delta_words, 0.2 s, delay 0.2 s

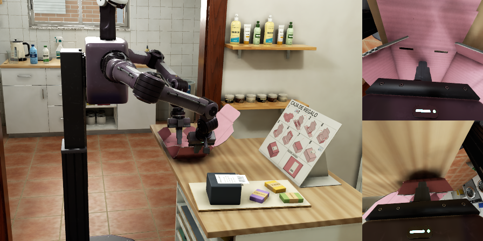R 90 626 1657, -15 78 61, -97 0 -24, 0. L 16 691 1940, 7 96 -26, 97 0 24, 0. Base. Camera 1583, 1 29 96, 100 -4 0

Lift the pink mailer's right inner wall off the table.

R left 10 up 16 away 47 tipaway 2 tipleft 1 open 1 L right 1 down 10 tipaway 0 B500500500
